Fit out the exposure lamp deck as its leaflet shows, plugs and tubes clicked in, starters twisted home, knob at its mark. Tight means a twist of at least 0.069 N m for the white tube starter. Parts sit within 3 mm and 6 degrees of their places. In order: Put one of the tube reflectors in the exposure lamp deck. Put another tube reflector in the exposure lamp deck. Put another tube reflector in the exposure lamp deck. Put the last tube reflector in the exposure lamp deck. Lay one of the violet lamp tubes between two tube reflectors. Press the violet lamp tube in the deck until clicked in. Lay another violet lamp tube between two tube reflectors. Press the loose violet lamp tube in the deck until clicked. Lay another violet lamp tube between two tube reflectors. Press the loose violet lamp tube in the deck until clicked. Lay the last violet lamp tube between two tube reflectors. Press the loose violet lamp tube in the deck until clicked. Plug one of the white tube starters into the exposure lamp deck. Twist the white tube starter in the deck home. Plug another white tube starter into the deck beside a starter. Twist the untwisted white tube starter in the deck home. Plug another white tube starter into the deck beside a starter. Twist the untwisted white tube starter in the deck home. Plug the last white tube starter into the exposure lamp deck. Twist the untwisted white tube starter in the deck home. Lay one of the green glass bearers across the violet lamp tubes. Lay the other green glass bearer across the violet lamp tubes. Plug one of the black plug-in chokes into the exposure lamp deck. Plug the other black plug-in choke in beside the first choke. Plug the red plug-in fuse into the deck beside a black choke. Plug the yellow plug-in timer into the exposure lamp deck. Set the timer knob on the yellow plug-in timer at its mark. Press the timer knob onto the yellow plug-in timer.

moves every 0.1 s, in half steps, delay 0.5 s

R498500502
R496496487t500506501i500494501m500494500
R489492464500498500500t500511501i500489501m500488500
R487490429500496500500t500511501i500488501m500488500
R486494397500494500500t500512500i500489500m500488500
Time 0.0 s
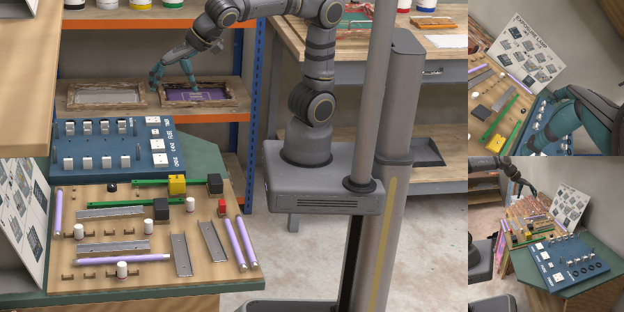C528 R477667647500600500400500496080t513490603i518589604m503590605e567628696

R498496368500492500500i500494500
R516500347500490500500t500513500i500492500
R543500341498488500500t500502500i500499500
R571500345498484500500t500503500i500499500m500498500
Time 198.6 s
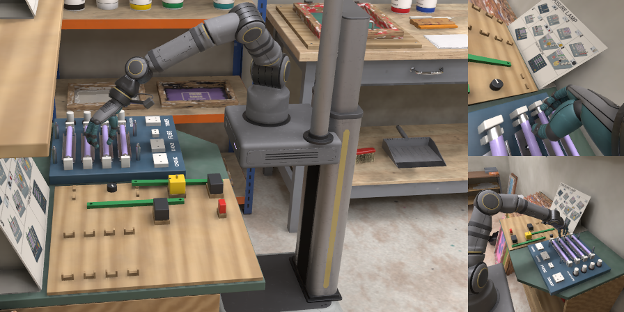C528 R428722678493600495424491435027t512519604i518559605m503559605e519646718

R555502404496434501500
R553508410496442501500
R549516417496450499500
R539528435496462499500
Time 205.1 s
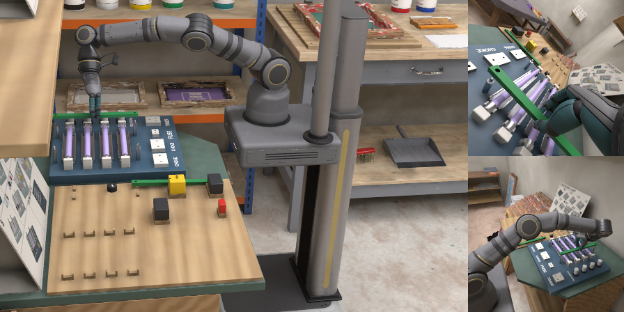C528 R416718718500600500518500402011t512526605i517550605m503551605e486662740

R499534502
R502530501
R502518501
hold
R499508502
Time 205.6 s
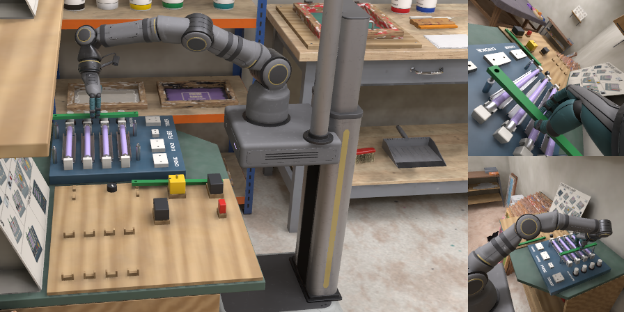C528 R416719718500600500518500402011t512526605i517550605m503551605e486662740

hold
hold
R499500502
R499494502
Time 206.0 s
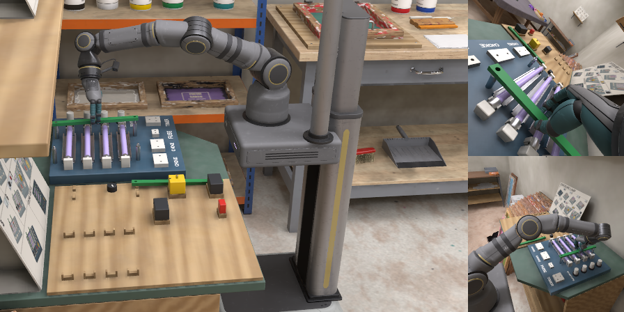C528 R416723718499600500520500402011t512526605i517550605m503550605e485664739

R500492500
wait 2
R499498502
R499502502
R499506502
R500508500
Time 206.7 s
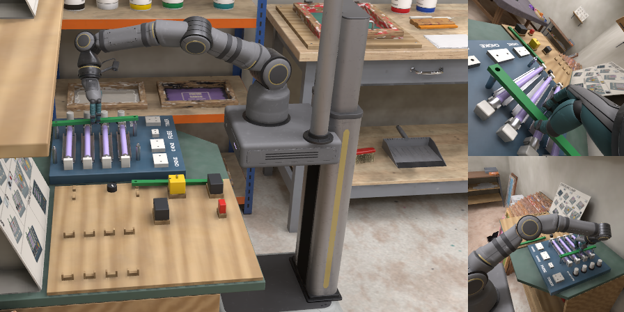C528 R416723718500600500519500402011t512526605i517550605m503550605e485664739

R500508500
R500508500
hold
hold
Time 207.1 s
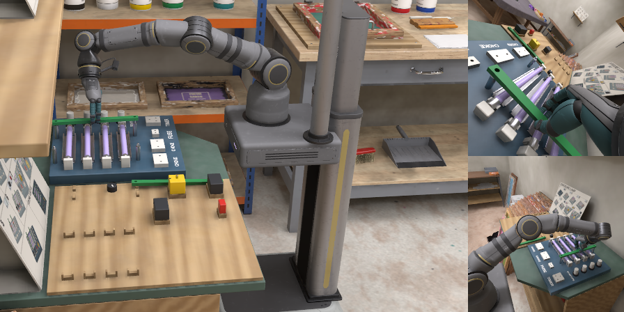C528 R416722718500600500520500402011t512526605i517550605m503550605e485664739

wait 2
R499500502
R499494502
R499492502500502500500
R500494500
hold
R502498501500502500500
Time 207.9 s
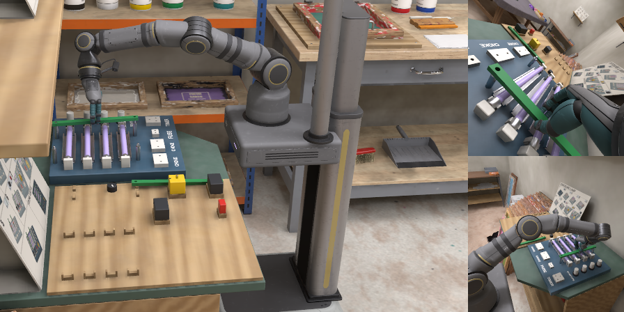C528 R416723718500600500520500402011t512526605i517550605m503550605e485664739

R502502501
R501506503
R499510502
R499510502
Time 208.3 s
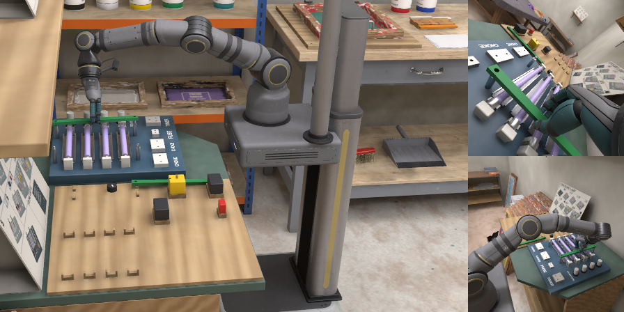C528 R416722718500600500519500402011t512526605i517550605m503550605e485663739

hold
hold
hold
hold
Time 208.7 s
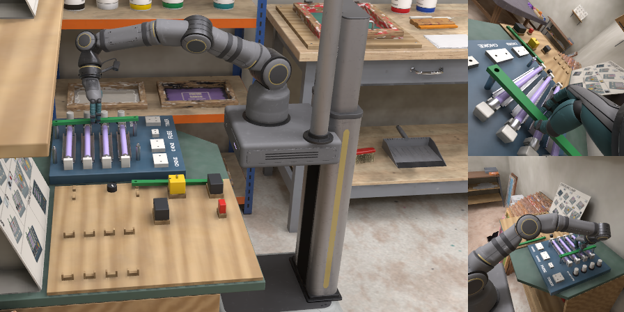C528 R416723718500600500518500402011t512526605i517550605m503550605e485663739

hold
R500502500t500506498i500496499m500498499
Rt501500500i500499500m500499500
Rt500499500i500501500m500501500
R502498501t500499500i500502500m500502500
R507478498t500498500i500503500m500503500
R516456488t500498500i500503500m500503500
R546454466t500495500i500506500m500506500
R579468443t501497500e572430457
R611484419499500502500
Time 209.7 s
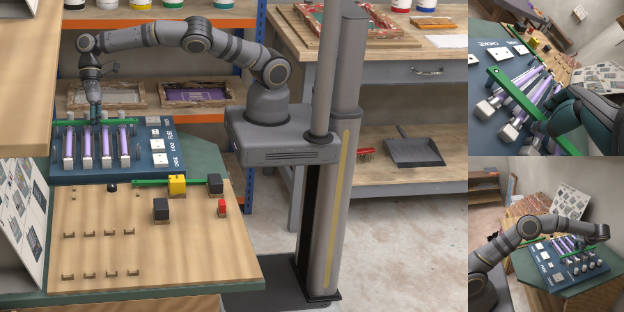C528 R416724718500600500518500402013t512524605i517550605m503551605e485664739

R630494406
R638498400
R641500397
R643500398500500500500
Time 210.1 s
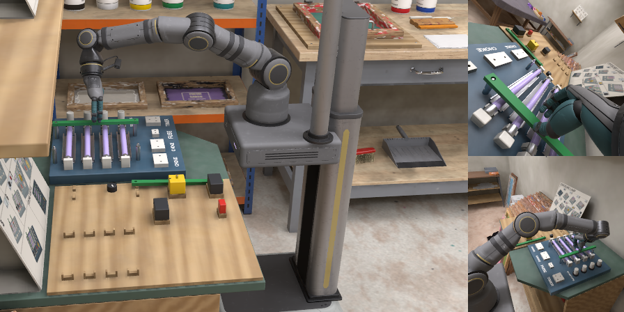C528 R419719716499600500518500402020t512522605i517554605m503555605e488660738

R643500398e598448509
R640500401
R633500403500500500500
R622502410
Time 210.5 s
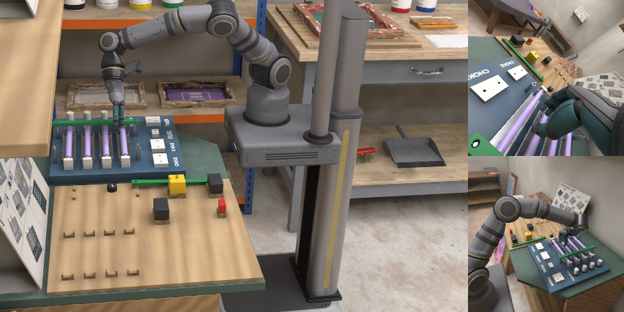C528 R440717700498600500518500402025t513520605i517558605m503558605e509643731

R612504417499500502500
R597514430
R584524440
R562538456
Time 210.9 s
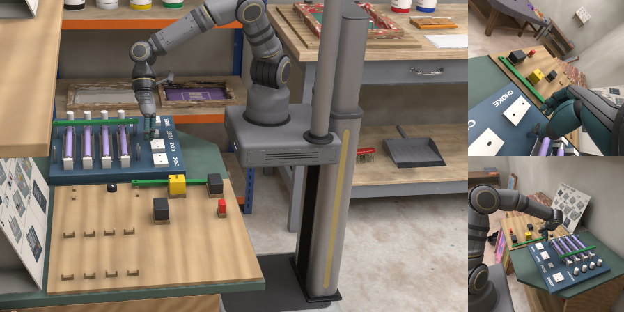C528 R460718685497600500518500402025t513520605i517558605m503558605e521637732

R541548469
R522550484
R511544493
R502528501
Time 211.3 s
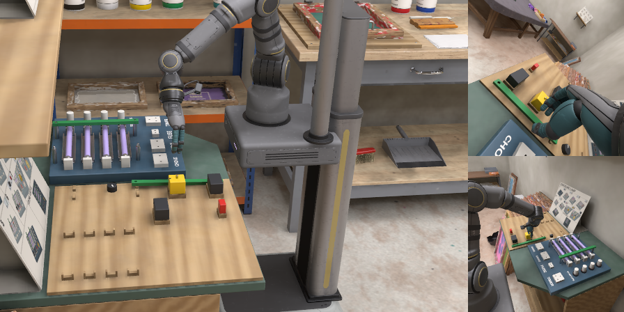C528 R481719670496600500517500402025t513520605i517558605m503558605e530633735

R499514502
hold
hold
hold
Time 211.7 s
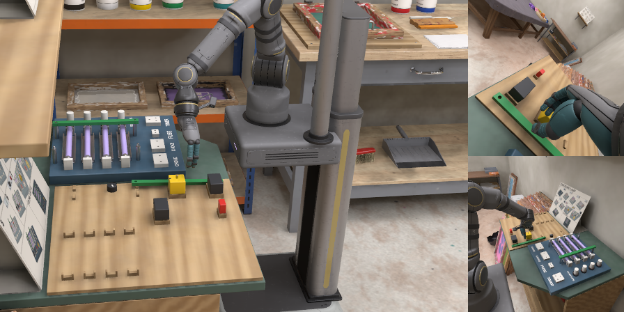C528 R488726664497600500517500402025t513520605i517558605m503558605e530635731

hold
hold
hold
hold
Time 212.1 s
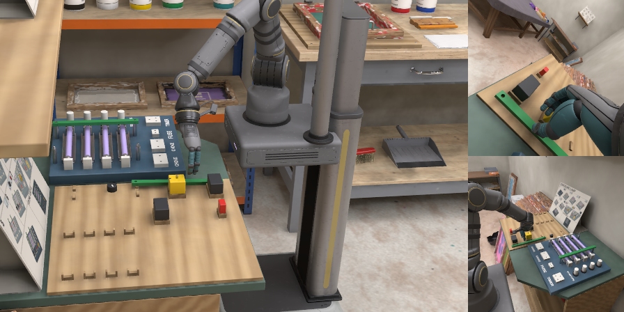C528 R488729664497600500518500402025t513520605i517558605m503558605e530635730

hold
R497498501
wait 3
R499516502
R499530502e498512479
R499542504
R499544502
R497538501
R497530501
hold
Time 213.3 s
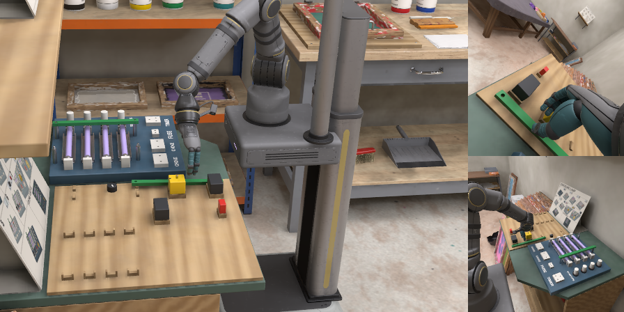C528 R488731664497600500517500402025t513520605i517558605m503558605e529636729

R499508502
hold
hold
hold
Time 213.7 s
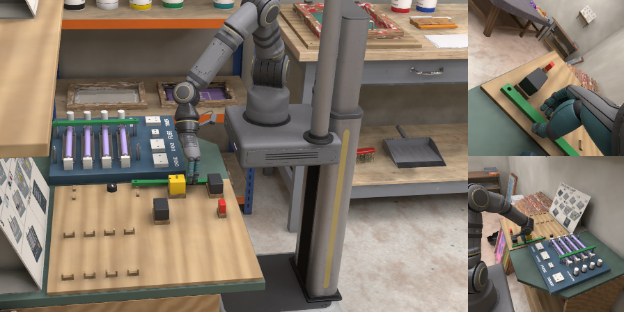C528 R488738664497600500518500402025t513520605i517558605m503558605e528638725

R499500502t500505500i501498500m500498500
Rt500507500i501492500m500495500
Ri500495500
Rt500506500i500495500m500495500
Ri500496500m500495500
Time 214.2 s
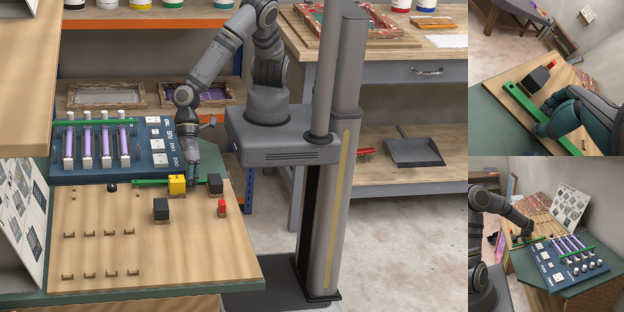C528 R488739664497600500517500402025t513520605i517558605m503558605e528639725

R497496501t500502499i500499500m500499500
R497480501t500506498i500497499
R497458503t501510497i499495498m501499499
R494430505t501512496i499493497m501497498
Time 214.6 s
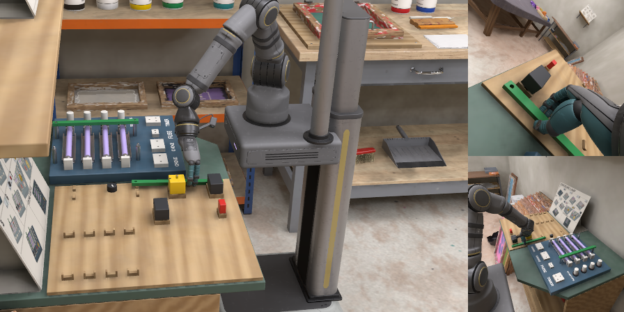C528 R488739664497600500518500402014t513526605i518553605m503553605e528639725

R486406506
R462388513i500493498m500496499
R435384522m500496499
R397406535501500498500i500492498
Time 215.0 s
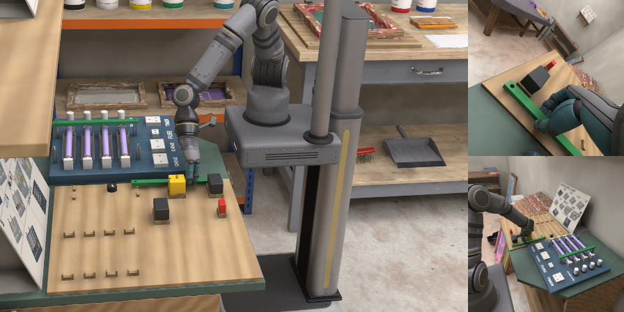C528 R488736664497600500517500402012t513527605i518552605m503553606e528638726

R369436545e458522474
R352468550501500496500
R350486552
R359496548
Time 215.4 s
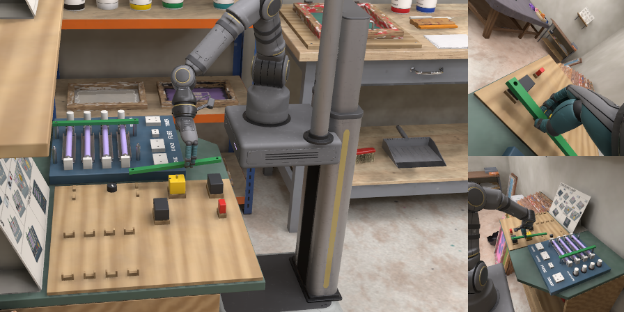C528 R483720666497600499518500402011t513528604i518552605m504553605e530634733

R371500546501500498500
R385500540
R397500535499500497500
R411500531
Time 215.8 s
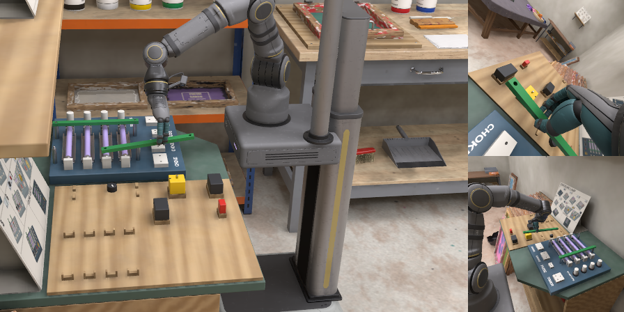C528 R461712673498600500518500402011t513528604i518552605m504553605e521638728

R427502526
R450510518500500500500
R471516512
R487516507
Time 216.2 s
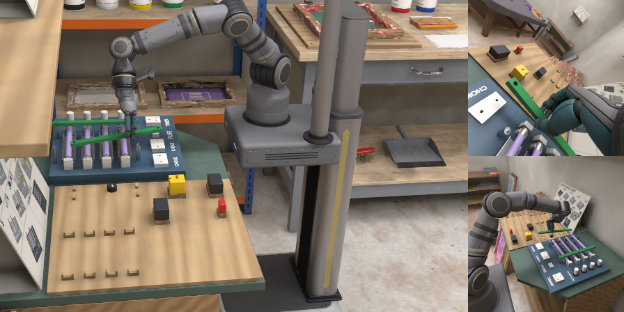C528 R442712679500600500518501402011t513528604i518552605m504553605e507648725

hold
hold
R499500502
hold
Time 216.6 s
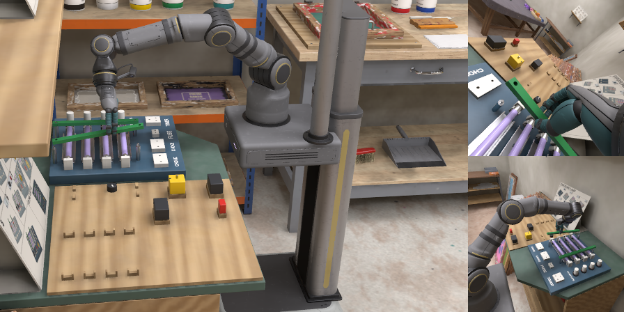C528 R432714682500600500518500402011t513528604i518552605m504553605e499654726

hold
Rt502510497m500495498
hold
hold
R501510503496500513500e521484492
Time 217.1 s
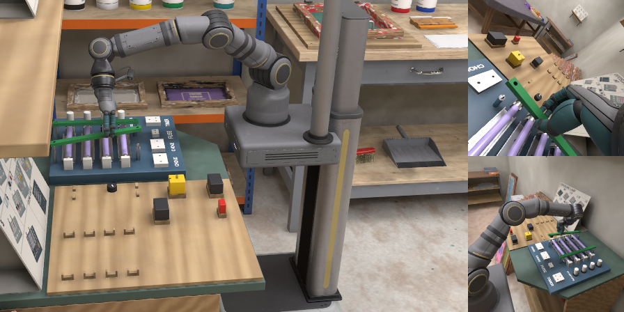C528 R432715683500600500518500402011t513528604i518552605m504553605e499655726

R503524505494502525500
R505536506493502529500
R505542506495502522500
R501540504
R501532503498500506500
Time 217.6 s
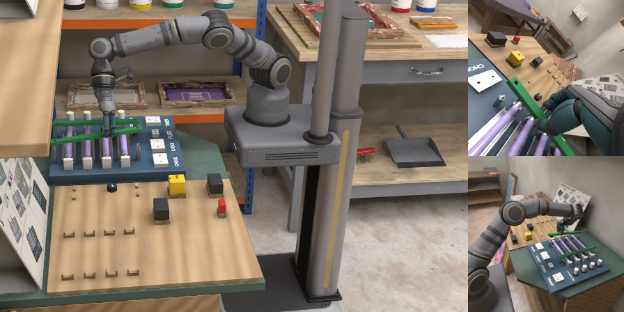C528 R432715683500600500518500402011t514528604i518552605m504552605e499655726

R499518502
hold
hold
hold
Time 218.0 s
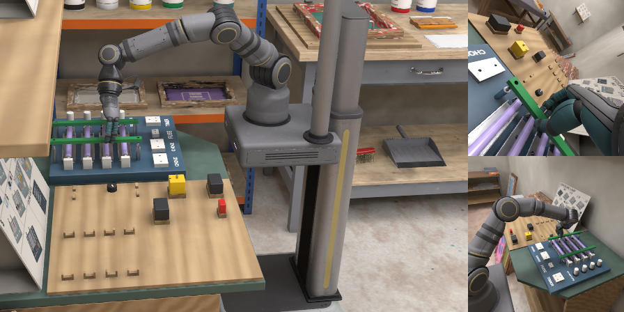C528 R432721683486599497517499401011t514528604i518552605m504552605e503651725

hold
R499502502
R499492502
R499492504501496498500
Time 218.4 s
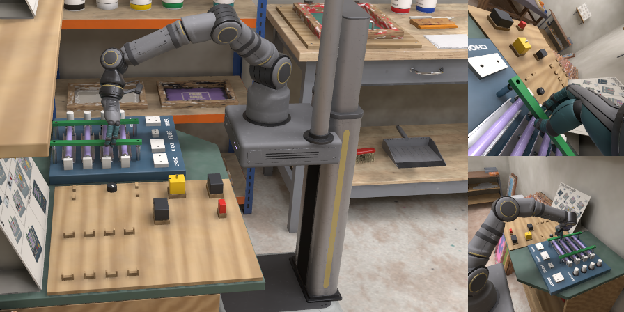C528 R432723683484599496517499401011t513528604i518551605m504551605e504650725

R497492503501490498500
hold
R499498502
R499502502500498500500
R499506502
R499508502
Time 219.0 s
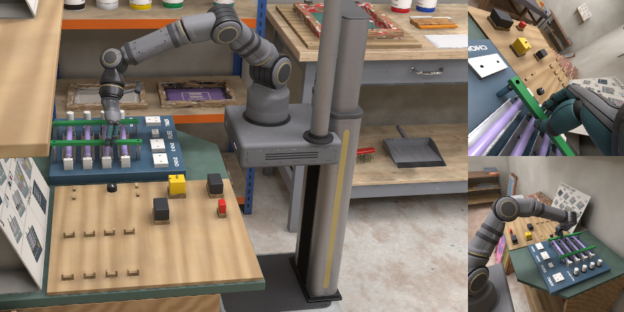C528 R432722683485599496518499402011t514527604i518551605m503552605e503651725

R499510502
R499510502
R499510502
Rt500511497m500497498
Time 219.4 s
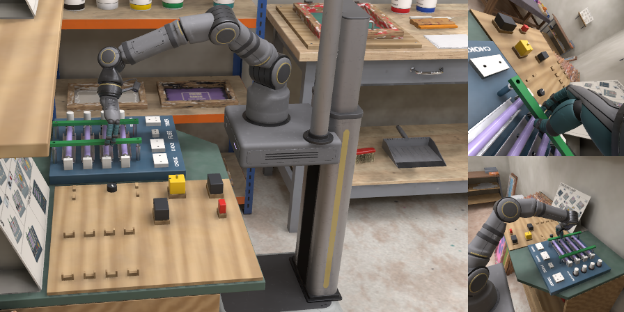C528 R432722683485599496521499402011t514527604i518551605m503551605e503651725

hold
hold
hold
hold
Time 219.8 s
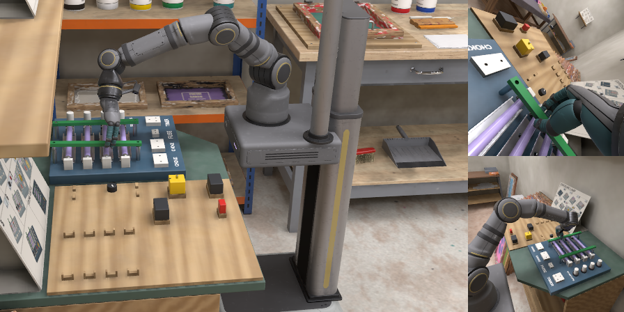C528 R431723683485599496521499402011t514527604i518551605m503551605e502652725

R499498502
R499494502
R500494500500498500500
R500494500500496500500
hold
R500498500
R500502500
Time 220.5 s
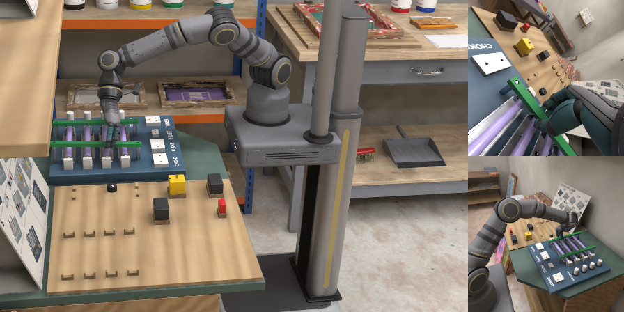C528 R432724683485599496521499402011t513527604i518551605m503552604e502652725

R500504500
R499506502
R499506502
hold
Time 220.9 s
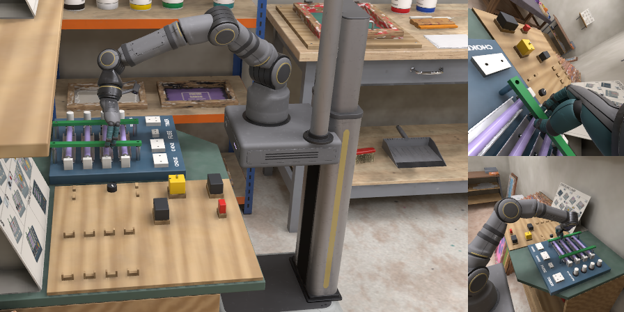C528 R432723683485599496523499403011t513527604i518552605m503552604e502652725

hold
hold
hold
hold
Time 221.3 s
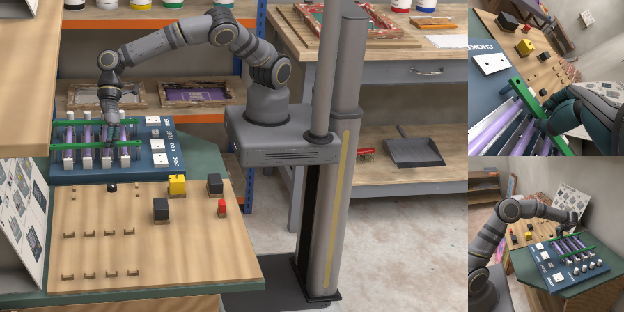C528 R432724683485599496523499403011t513527604i518552605m503552604e502652725

R501500503
Re493492521
Re486486538
R499500502e480484550
Re478486552
Re478490552
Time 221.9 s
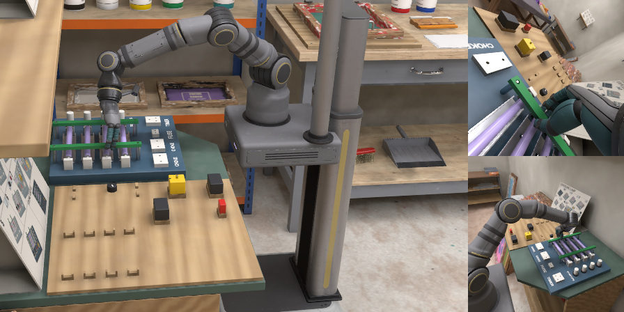C528 R432724683485599496523499403011t513527604i518552605m503552604e502652725

Re478492552
Rt499510497m500498500e478496550
Rt499507498i500494498e479500546
Rt500502500i500498500m500499500
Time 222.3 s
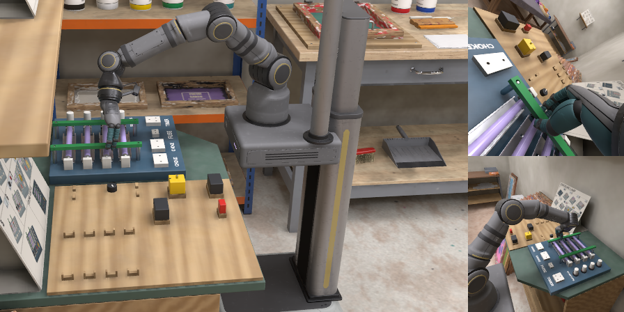C528 R432725683485599496523499403011t513528604i518552605m503552604e500651729

R497502501t500499500i500501500m500500499e488502524
Rt500499500i500501500m500501500
R499496502t500498500i500502500m500502500
R503472499500502500500t500498500i500503500m500503500
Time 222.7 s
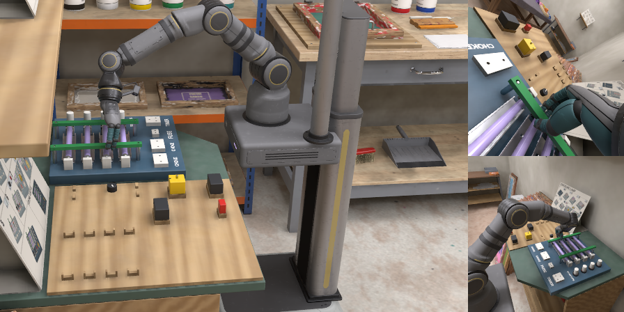C528 R432725683485599496523499403011t513528604i518552605m503552605e497649738

R513448493500508500500t500493500i500506500m500507500
R540440479501524498500t500489500i500511500m500512501
R570448463499542496500t500488500i500512500m500512501
R595466450500560494500
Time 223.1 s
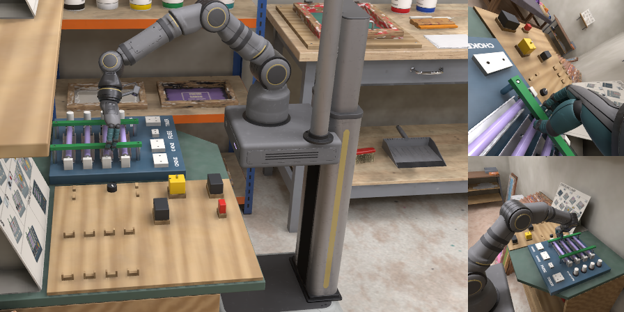C528 R432725683485599496523499403015t513525605i518553606m503553605e495649742

R607482445500570494500
R609494446500576494500
R608498450498578493500
R602498454498576493500
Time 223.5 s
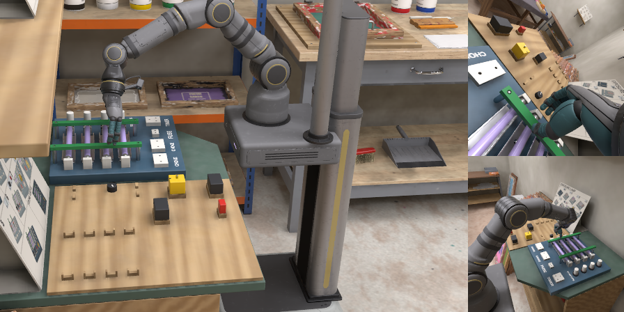C528 R436717680486599498512499401035t513516605i518564606m503564605e501643742

R597498457496574492500
R595498458495570494500
R596498461494570494500
R600498462494570494500
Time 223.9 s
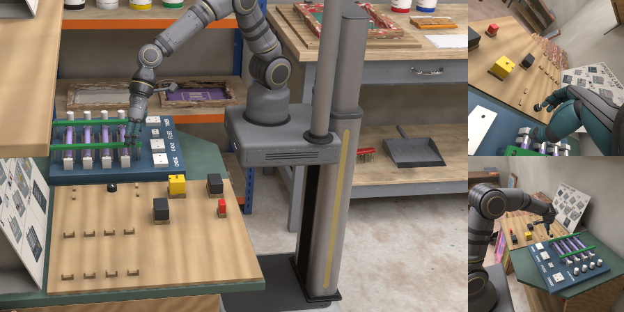C528 R454715672489599503472500404043t513512605i518568606m503568606e518634741

R604496463493572496500
R603496465494570498500
R602496469494568500500
R599498472494560500500
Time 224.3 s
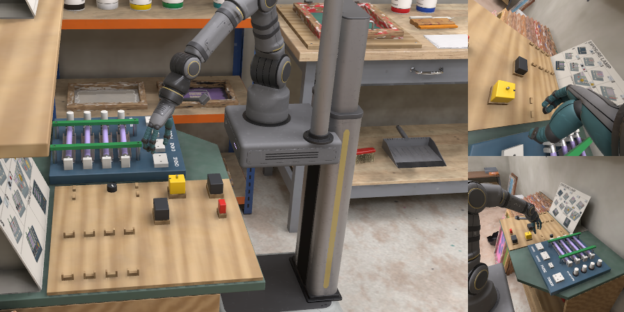C528 R470715665495600505437501422043t513512605i518568606m503568606e531631738

R594504475494554500500e555518471
R582516479494544498500
R565530485496534499500
R543538490498522499500
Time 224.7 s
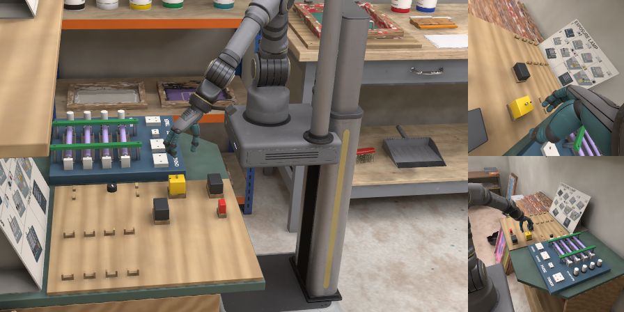C528 R487715659499600503413501452043t513511605i518568606m503568606e542632735

R524542497
R508534500
hold
hold
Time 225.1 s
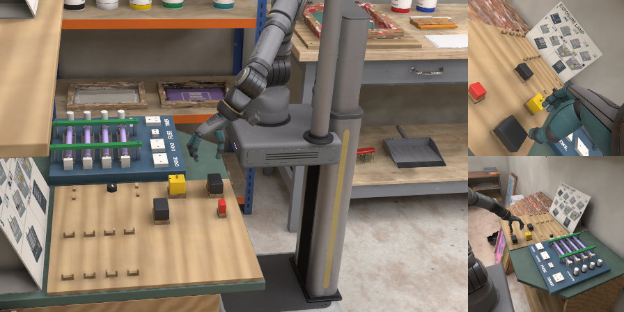C528 R501717655499600501403500477043t513511605i518568606m503568606e550635730

hold
hold
hold
hold
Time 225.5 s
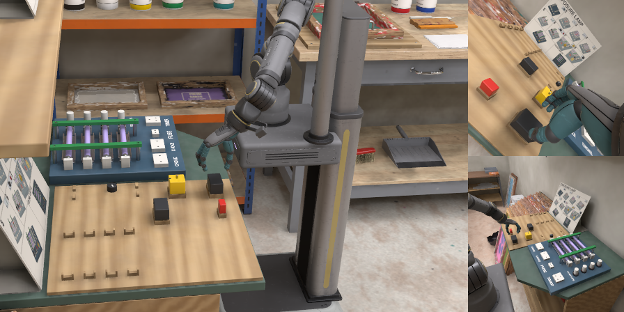C528 R504723655499600501402499481043t513511605i518568606m503568606e552637726

hold
R499516502
R499532502499502497500
R499544502
R497544501
R497538503500500500500
R497530501
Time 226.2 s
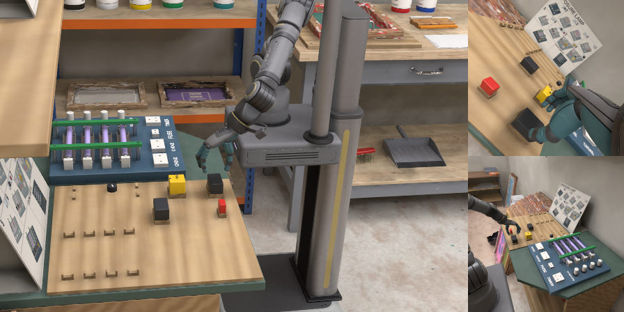C528 R504724655499600500402499481043t513511605i518568606m503568606e552637726

hold
R499508502
hold
hold
